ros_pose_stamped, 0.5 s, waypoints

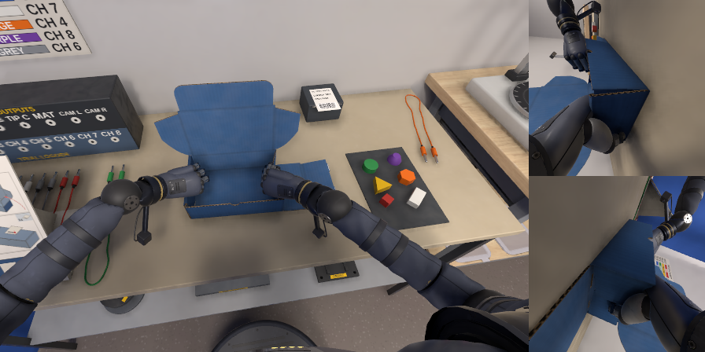R 540 -100 52, 94 -2 -35, 2 100 0, 0, tips 16 39 124, 17 52 125, 6 45 63, -10 43 56, -22 42 51. L 554 119 26, 71 -4 -70, 5 100 0, 6, tips 13 -33 124, 21 -53 125, 4 -56 124, -13 -54 121, -28 -55 109. Camera 115 -13 617, 59 -9 -81, -15 -99 0
right_pose: {position: {x: 0.5395, y: -0.0997, z: 0.0525}, orientation: {x: 0.008, y: 0.822, z: -0.005, w: 0.569}}
right_gripper: {position: 0.0000}
right_thumb: {thumb_x: 0.0165, thumb_y: 0.0393, thumb_z: 0.1244}
right_index: {index_x: 0.0167, index_y: 0.0519, index_z: 0.1246}
right_middle: {middle_x: 0.0062, middle_y: 0.0446, middle_z: 0.0627}
right_ring: {ring_x: -0.0100, ring_y: 0.0429, ring_z: 0.0559}
right_little: {little_x: -0.0220, little_y: 0.0421, little_z: 0.0506}
left_pose: {position: {x: 0.5541, y: 0.1193, z: 0.0263}, orientation: {x: 0.022, y: 0.921, z: -0.011, w: 0.388}}
left_gripper: {position: 0.0062}
left_thumb: {thumb_x: 0.0130, thumb_y: -0.0335, thumb_z: 0.1239}
left_index: {index_x: 0.0208, index_y: -0.0530, index_z: 0.1247}
left_middle: {middle_x: 0.0044, middle_y: -0.0564, middle_z: 0.1241}
left_ring: {ring_x: -0.0126, ring_y: -0.0540, ring_z: 0.1214}
left_little: {little_x: -0.0276, little_y: -0.0553, little_z: 0.1090}

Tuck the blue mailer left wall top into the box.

right_pose: {position: {x: 0.5416, y: -0.0984, z: 0.0451}, orientation: {x: 0.005, y: 0.819, z: -0.004, w: 0.573}}
right_thumb: {thumb_x: 0.0210, thumb_y: 0.0644, thumb_z: 0.1134}
right_index: {index_x: 0.0213, index_y: 0.0300, index_z: 0.1135}
right_middle: {middle_x: 0.0062, middle_y: 0.0446, middle_z: 0.0626}
right_ring: {ring_x: -0.0101, ring_y: 0.0428, ring_z: 0.0558}
right_little: {little_x: -0.0217, little_y: 0.0421, little_z: 0.0505}
left_pose: {position: {x: 0.5558, y: 0.1213, z: 0.0308}, orientation: {x: 0.032, y: 0.928, z: -0.014, w: 0.371}}
left_gripper: {position: 0.0173}
left_thumb: {thumb_x: 0.0132, thumb_y: -0.0260, thumb_z: 0.1240}
left_index: {index_x: 0.0210, index_y: -0.0624, index_z: 0.1246}
left_middle: {middle_x: 0.0044, middle_y: -0.0642, middle_z: 0.1241}
left_ring: {ring_x: -0.0127, ring_y: -0.0628, ring_z: 0.1216}
left_little: {little_x: -0.0285, little_y: -0.0647, little_z: 0.1090}
